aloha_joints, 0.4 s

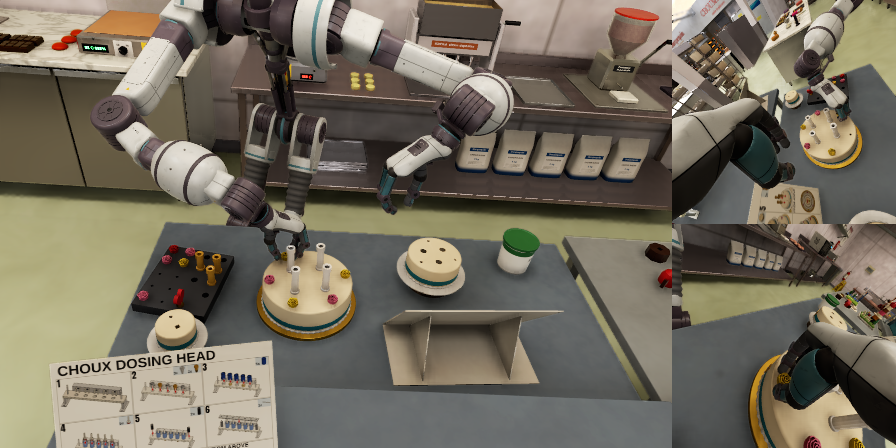R joints 84 5 -89 85 96 -66 -63, 489 275 106, 0 0 -100, -71 71 0, 19, tips 23 38 153, 30 78 154, 6 76 154. L joints -16 72 50 111 103 -76 -38, 491 561 374, 0 0 -100, -71 71 0, 28, tips 21 -34 153, 30 -82 155, 6 -82 155. Torso joints 495. Base. Camera 1443 704 1021, -76 -23 -61, -35 93 8
[-0.279, 1.251, 0.873, 1.937, 1.793, -1.332, -0.661, 0.24, 0.021, -0.034, 0.153, 0.030, -0.082, 0.155, 0.006, -0.082, 0.155, 1.458, 0.091, -1.554, 1.476, 1.669, -1.157, -1.100, 0.16, 0.023, 0.038, 0.153, 0.030, 0.078, 0.154, 0.006, 0.076, 0.154, 0.495, 0.000, 0.000, 0.000]

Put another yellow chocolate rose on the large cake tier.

[-0.279, 1.252, 0.873, 1.938, 1.792, -1.332, -0.658, 0.24, 0.021, -0.033, 0.153, 0.030, -0.082, 0.155, 0.006, -0.083, 0.154, 1.495, 0.130, -1.532, 1.515, 1.701, -1.182, -1.086, 0.26, 0.022, 0.032, 0.153, 0.030, 0.084, 0.154, 0.006, 0.084, 0.154, 0.495, 0.000, 0.000, 0.000]
